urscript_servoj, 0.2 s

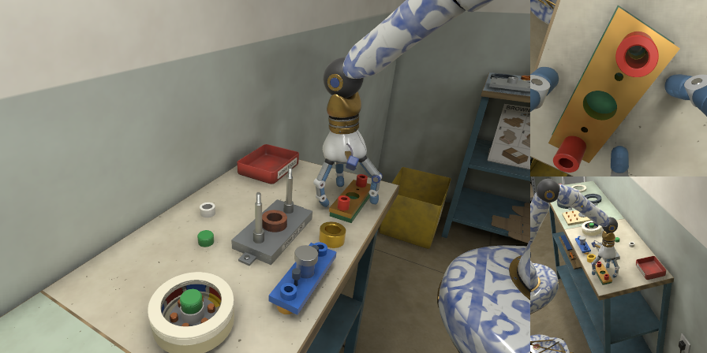R joints 8 23 1 110 -5 52 -4, 457 -69 23, -11 -5 -99, 99 0 -11, 96, tips 0 -64 147, 45 26 146, -44 27 146. Torso joints 465. Base. Camera 252 610 431, 46 -75 -47, -86 -52 0
servoj([0.1448, 0.4085, 0.0127, 1.9228, -0.0853, 0.9099, -0.0753])
rq_move(83)
set_thumb([0.000, -0.064, 0.147])
set_index([0.045, 0.026, 0.146])
set_middle([-0.044, 0.027, 0.146])
set_torso([0.465])
set_base([0.000, 0.000, 0.0000])

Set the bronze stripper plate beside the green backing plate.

servoj([0.1512, 0.3501, 0.0168, 1.9044, -0.0738, 0.9804, -0.0894])
rq_move(80)
set_thumb([0.000, -0.061, 0.146])
set_index([0.049, 0.027, 0.146])
set_middle([-0.046, 0.027, 0.146])
set_base([0.000, 0.000, -0.0001])
